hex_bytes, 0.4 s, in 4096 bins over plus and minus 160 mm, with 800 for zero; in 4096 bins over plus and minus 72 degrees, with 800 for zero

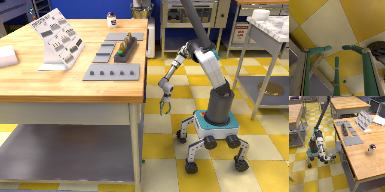R 158 1247 1540, -14 99 0, 47 7 -88, 44, tips 0 -28 199, 25 14 199, -24 14 200. Base. Camera 1438, -1 56 83, 100 2 0

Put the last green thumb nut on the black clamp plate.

800800800800800800BFE80080080080080080080080080097FE057FD
